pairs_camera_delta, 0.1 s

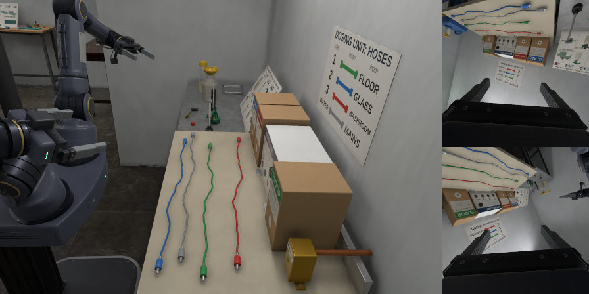R -291 -35 631, 50 -15 86, -73 -60 32, 110. L -337 -393 1307, 82 51 -25, 44 -28 85, 110. Base. Camera 1537, 4 -86 -50

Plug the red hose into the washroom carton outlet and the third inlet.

R: position x=+1 y=+1 z=-1 rotation rx=+0.1 ry=+0.0 rz=-0.1 | L: position x=+1 y=+0 z=-1 rotation rx=+0.1 ry=+0.0 rz=-0.1 | base forward=+14 left=+12 turn_left=-2.1
